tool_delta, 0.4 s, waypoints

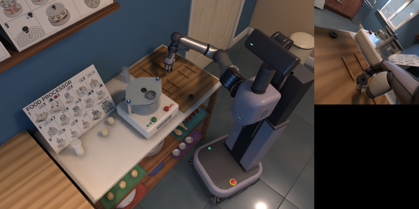R 84 1170 1170, 0 100 0, -47 0 -88, 22, tips 13 21 104, 19 56 105, 5 55 105, -9 36 47. Base. Camera 1257, 0 80 61, 100 0 0

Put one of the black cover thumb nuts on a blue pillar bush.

R500500449500500500485t501519494i499490497m499492497r500500500 B500500500
